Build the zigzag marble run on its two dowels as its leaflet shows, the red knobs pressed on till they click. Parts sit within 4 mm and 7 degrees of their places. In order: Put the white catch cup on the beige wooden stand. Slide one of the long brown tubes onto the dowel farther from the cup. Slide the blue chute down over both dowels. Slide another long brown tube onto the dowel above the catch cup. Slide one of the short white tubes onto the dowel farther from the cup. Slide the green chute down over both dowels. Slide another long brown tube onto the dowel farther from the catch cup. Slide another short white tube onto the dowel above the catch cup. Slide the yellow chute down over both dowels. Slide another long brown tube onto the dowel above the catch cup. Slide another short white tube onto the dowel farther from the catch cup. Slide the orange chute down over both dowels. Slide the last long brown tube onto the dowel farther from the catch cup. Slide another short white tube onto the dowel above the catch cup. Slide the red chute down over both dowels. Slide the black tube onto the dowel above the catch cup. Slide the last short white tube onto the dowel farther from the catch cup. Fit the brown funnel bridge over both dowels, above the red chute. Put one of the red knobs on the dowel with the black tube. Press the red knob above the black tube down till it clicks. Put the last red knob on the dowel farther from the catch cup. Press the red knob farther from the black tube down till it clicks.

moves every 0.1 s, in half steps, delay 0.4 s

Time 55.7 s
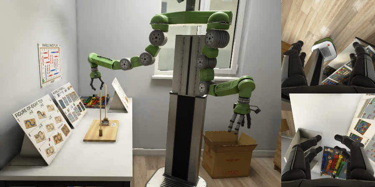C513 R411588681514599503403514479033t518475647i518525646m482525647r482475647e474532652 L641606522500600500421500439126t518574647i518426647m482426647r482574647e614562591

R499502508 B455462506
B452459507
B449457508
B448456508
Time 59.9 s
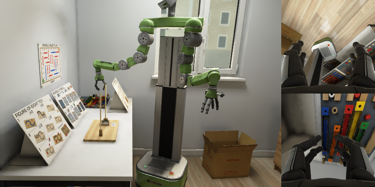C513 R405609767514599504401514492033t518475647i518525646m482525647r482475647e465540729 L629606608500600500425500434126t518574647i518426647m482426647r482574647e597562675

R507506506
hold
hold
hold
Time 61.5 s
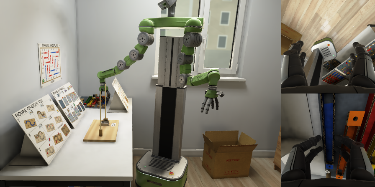C513 R412638778514599500401514498033t518475647i518525646m482525647r482475647e462541739 L629606608500600500425500434126t518574647i518426647m482426647r482574647e597562675

Rm500502500
hold
Rt500503500i500499501m500499501r500503500
R504504499t500505500i500496501m500497501r500505500
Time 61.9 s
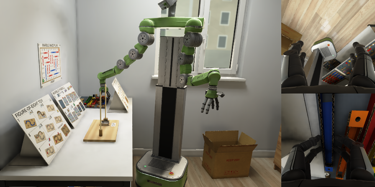C513 R412640778513599501401513498033t518475647i518524646m482523646r482475647e460540741 L629606608500600500425500434126t518574647i518426647m482426647r482574647e597562675

Rt500502500i500499501m500500501r500502500
Rt500508497i500488496m500488496r500513496
Rt500519492i500474488m500473488r500527488
Rt500524489i500466483m500466483r500534483
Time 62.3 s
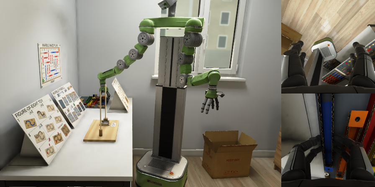C513 R412640778512599501401513498030t518477647i518523646m482522646r482476647e461540740 L629606608500600500425500434126t518574647i518426647m482426647r482574647e597562675

Rt500522491i500469485m500469485r500532485
Rt500521491r500531485
hold
Rt500520491i500470486m500470486r500530486
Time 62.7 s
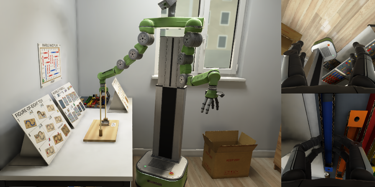C513 R412640778513599501401513498024t518480646i518520646m482520645r482480646e461540740 L629606608500600500425500434126t518574647i518426647m482426647r482574647e597562675

Ri500471486m500471486
Rr500529486
hold
R506502499i500470486m500470486r500530486
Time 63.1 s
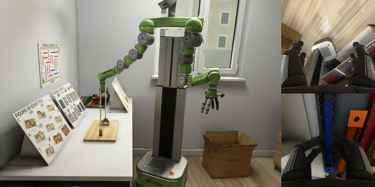C513 R412640778513599501401513498023t518480645i518520646m482519645r482480646e461540740 L629606608500600500425500434126t518574647i518426647m482426647r482574647e597562675

R506494499499500496500
R507480498
R505458497
R504440491499498498500
R503436470499490498500
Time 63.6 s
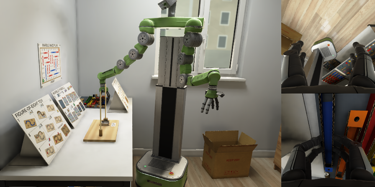C513 R412640778513599501401513498023t518480645i518520646m482520645r482480646e461540740 L629606608500600500425500434126t518574647i518426647m482426647r482574647e597562675

R499440442499482498500
R497452411500472498500e532528442
R492456389500464498500
R492460377500458498500
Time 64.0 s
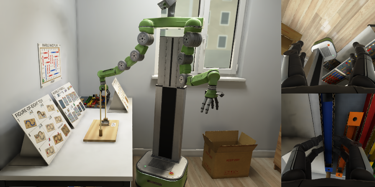C513 R413632777514599501401514497023t518480645i518520646m482520645r482480646e465543738 L628606608500600500425500434126t518574647i518426647m482426647r482574647e597562675

R495456375500454500500
R499456374498452500500
R501452377499450498500
R502448379499448498500
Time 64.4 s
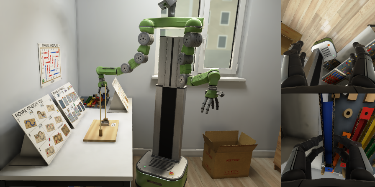C513 R412622761514599504404515478023t518480645i518520646m482520645r482480646e472548726 L629606608500600500425500434126t518574647i518426647m482426647r482574647e597562675

R504446380498448500500
R506444380498446500500
R510442381500444500500
R513440384500442500500e514490468
